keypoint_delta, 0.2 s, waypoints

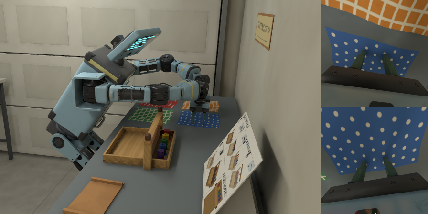R 242 644 1658, 0 100 0, 99 0 -17, 49. L 275 643 1832, 0 100 1, 99 0 -16, 50. Base. Camera 662, 1 32 95, 100 -3 0

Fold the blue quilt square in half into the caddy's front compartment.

R500504500 L500505500501499499501499499 B500500500
